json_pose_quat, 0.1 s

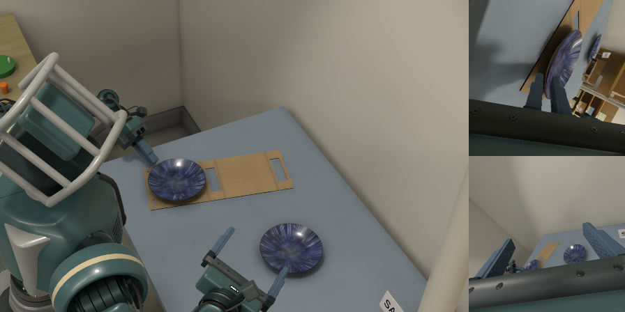R 314 -329 1248, 78 61 -8, 54 -75 -38, 110. L 355 374 836, 34 -76 -55, 21 -51 83, 13. Base. Camera -81 -1038 2289, 32 64 -70, 90 -43 1
{"right": {"position": [0.314, -0.329, 1.248], "rotation": [0.342, -0.730, -0.099, -0.584], "gripper": 0.110}, "left": {"position": [0.355, 0.374, 0.836], "rotation": [0.463, 0.863, 0.175, 0.101], "gripper": 0.013}, "base": [0.000, 0.000, 0.000]}

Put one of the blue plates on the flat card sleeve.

{"left": {"position": [0.356, 0.371, 0.840], "rotation": [0.462, 0.864, 0.176, 0.099], "gripper": 0.020}}
